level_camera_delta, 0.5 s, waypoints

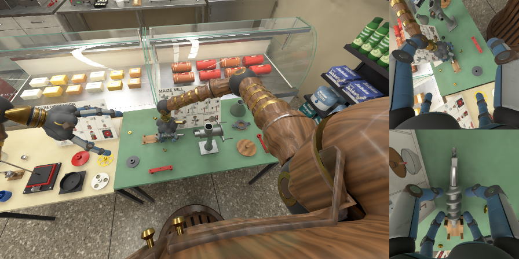R -180 870 545, -7 100 -1, -63 -5 -77, 78, tips 0 -49 179, 49 0 179, 0 49 179, -49 0 179. L -379 511 347, 55 78 30, 40 7 -91, 195, tips 0 110 179, 110 0 179, 0 -110 179, -110 0 179. Base. Camera 900, 0 83 56, 100 0 0

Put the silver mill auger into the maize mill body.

R500506500500500500483t500510500i491500500m500491500r509500500 L500500500 B500500500
